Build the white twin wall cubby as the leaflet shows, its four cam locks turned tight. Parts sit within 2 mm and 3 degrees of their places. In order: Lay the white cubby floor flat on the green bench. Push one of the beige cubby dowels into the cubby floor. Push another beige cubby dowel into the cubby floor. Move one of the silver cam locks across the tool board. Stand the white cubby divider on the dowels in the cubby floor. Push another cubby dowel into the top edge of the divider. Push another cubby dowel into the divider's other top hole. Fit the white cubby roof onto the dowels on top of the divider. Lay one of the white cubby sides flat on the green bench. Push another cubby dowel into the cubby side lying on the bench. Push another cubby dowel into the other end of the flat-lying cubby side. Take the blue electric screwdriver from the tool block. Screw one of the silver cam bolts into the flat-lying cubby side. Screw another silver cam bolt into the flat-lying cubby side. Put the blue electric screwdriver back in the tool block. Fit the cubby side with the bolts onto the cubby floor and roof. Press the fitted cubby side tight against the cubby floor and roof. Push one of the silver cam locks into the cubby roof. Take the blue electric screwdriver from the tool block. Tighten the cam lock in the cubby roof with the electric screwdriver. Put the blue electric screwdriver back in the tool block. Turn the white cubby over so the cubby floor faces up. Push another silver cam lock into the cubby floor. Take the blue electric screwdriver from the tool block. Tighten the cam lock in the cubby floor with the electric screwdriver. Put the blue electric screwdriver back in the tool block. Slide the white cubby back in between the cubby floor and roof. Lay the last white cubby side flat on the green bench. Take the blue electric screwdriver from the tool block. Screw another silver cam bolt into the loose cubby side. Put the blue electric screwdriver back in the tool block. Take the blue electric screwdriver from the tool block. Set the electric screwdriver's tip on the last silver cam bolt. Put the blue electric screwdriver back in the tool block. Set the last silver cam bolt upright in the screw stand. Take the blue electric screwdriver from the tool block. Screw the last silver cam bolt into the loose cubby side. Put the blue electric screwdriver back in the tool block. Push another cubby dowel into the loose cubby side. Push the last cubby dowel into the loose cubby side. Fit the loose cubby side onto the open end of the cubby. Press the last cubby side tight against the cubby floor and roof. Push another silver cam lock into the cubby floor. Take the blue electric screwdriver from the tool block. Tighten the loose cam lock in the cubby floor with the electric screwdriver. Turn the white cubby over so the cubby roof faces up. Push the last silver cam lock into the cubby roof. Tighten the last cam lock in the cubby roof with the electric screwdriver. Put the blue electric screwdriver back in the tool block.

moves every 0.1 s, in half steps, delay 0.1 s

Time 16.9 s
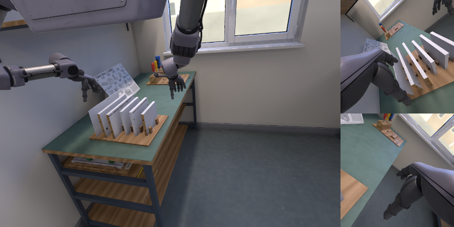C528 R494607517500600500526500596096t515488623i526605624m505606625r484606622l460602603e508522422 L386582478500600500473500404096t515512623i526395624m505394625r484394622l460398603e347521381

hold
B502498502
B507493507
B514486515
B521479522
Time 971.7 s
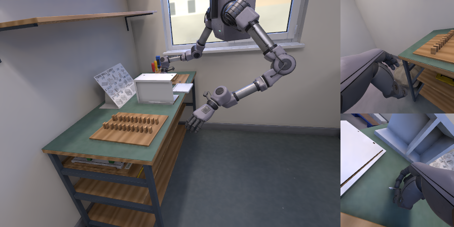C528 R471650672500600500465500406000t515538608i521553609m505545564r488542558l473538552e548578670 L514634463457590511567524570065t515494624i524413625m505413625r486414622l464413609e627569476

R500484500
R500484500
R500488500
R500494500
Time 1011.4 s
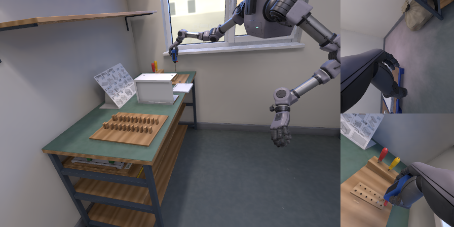C528 R499592732499600501404499526036t515521624i523572625m505572626r487571622l468567610e589549680 L621649434534583455585494552065t515494624i524413625m505413625r486414622l464413609e693562472

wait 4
R499496502
hold
hold
hold
R499504502
R500512500t505540485m500488496
R500516500
R500516500
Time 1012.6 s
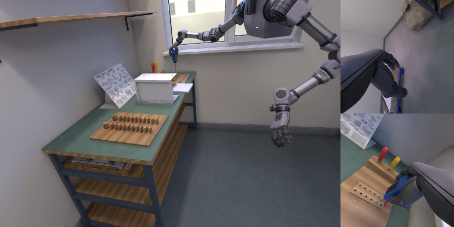C528 R499594732499600501404499526036t515521624i523572625m505572626r487571622l468567610e588550679 L621649434534583455585494552065t515494624i524413625m505413625r486414622l464413609e693562472

R500508500
hold
hold
hold
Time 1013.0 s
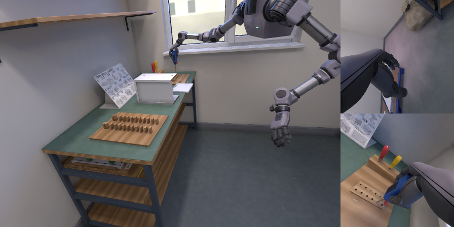C528 R499596732499600501404499526036t516521624i523572625m505572626r487571622l468567610e588550679 L621649434534583455585494552065t515494624i524413625m505413625r486414622l464413609e693562472

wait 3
R499500502
hold
R498500499
R498500499
hold
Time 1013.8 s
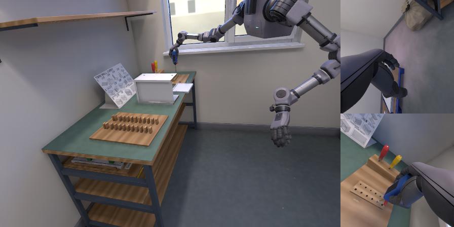C528 R499597732499600501404499526036t516521624i523572625m505572626r487571622l468567610e588550679 L621649434534583455585494552065t515494624i524413625m505413625r486414622l464413609e693562472

R499500502
R499502502
hold
R500502500
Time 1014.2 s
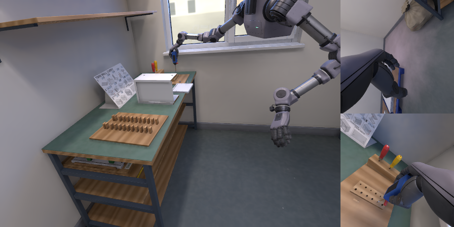C528 R499597732499600501404499526036t516521624i523572625m505572626r487571622l468567610e588551679 L621649434534583455585494552065t515494624i524413625m505413625r486414622l464413609e693562472

hold
R500502500
hold
hold
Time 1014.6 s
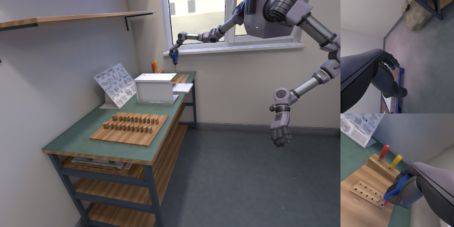C528 R499598732499600501404499526036t516521624i523572625m505572626r487571622l468567610e588551679 L621649434534583455585494552065t515494624i524413625m505413625r486414622l464413609e693562472

R500496500
R500490500
R500484500
R499480502
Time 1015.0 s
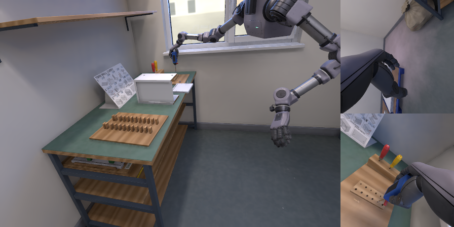C528 R499597732499600501404499526036t516521624i523572625m505572626r487571622l468567610e588550679 L621649433534583455585494552065t515494624i524413625m505413625r486414622l464413609e693562472

R499480502
R500480500
R500476500t503539485i499479494r500492498
R499472502
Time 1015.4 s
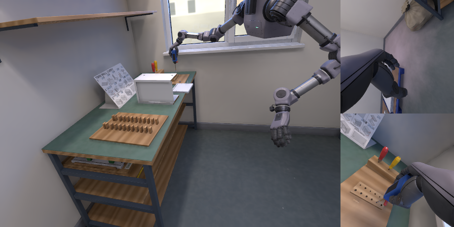C528 R499593732499600501404499526036t516521624i523572625m505572626r487571622l468567610e589549680 L621649434534583455585494552065t515494624i524413625m505413625r486414622l464413609e693562472

R499478502
R499486502
R500492500
hold
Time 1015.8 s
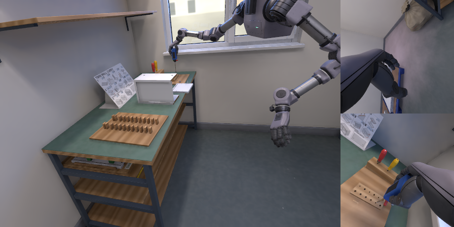C528 R499589732499600501404499526036t516521624i523572625m505572626r487571622l468567610e589548681 L621649434534583455585494552065t515494624i524413625m505413625r486414622l464413609e693562472

hold
hold
hold
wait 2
R502498458500486500500
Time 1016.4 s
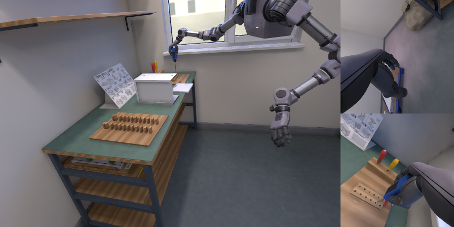C528 R499589732499600501404499526036t516521624i523572625m505572626r487571622l468567610e589548681 L621649434534583455585494552065t515494624i524413625m505413625r486414622l464413609e693562472

R508498412500470500500
R515500389500462500500
R515500391498462499500
R512498392498462499500
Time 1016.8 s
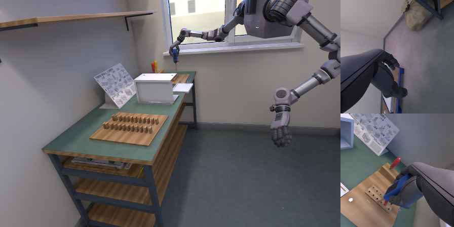C528 R502589711499600501400499502036t515521624i523572625m505572626r487571622l468567610e602552685 L621649434534583455585493552065t515494624i524413625m505413625r486414622l464413609e693562472

R511496394498462499500
R513496391498460499500
R512498392500462500500
R512498392500462500500
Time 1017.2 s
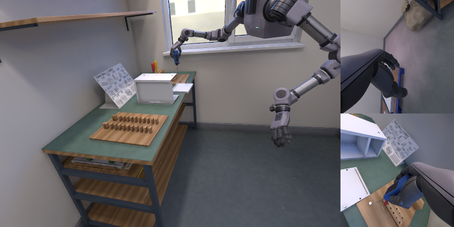C528 R504589689499600501403500475036t515521624i523572625m505572626r487571622l468567610e607554686 L621649434534583455585494552065t515494624i524413625m505413625r486414622l464413609e693562472

R512498392498462499500
R512498392498462499500
R511498394498462499500
R509496394498462499500
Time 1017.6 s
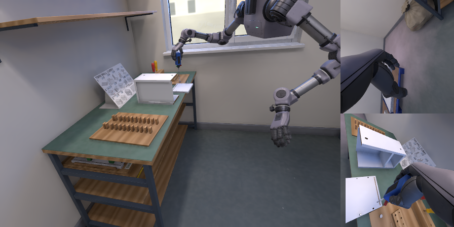C528 R507589666500600500414500449036t515521624i523572625m505572626r487571622l468567610e606561680 L621649434534583455585494552065t515494624i524413625m505413625r486414622l464413609e693562472

R509496394500464500500
R510496392500462500500
R511498394500462500500
R510500398498464499500
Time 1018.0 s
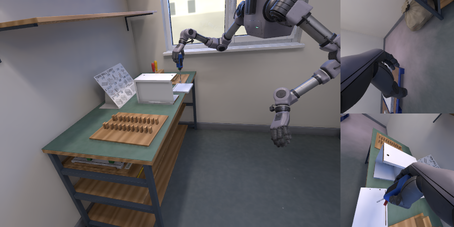C528 R510589643499600501432500427036t515521624i523572625m505572626r487571622l468567610e600572666 L621649434534583455585494552065t515494624i524413625m505413625r486414622l464413609e693562472

R510504407498468499500
R506516438500478500500
R503524473500490500500
R500522494
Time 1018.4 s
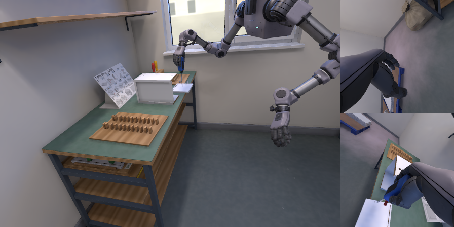C528 R512593629499600500445500417036t515521624i523572625m505572626r487571622l468567610e596579653 L621649433534583455585494552065t515494624i524413625m505413625r486414622l464413609e693562472

R499512497
R499504497
hold
hold
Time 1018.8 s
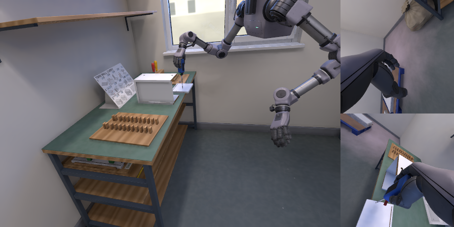C528 R512595628500600500445499417036t515521624i523572625m505572626r487571622l468567610e596579652 L621649434534583455585494552065t515494624i524413625m505413625r486414622l464413609e693562472

hold
hold
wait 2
R500506500500506500500
R498512499500514500500
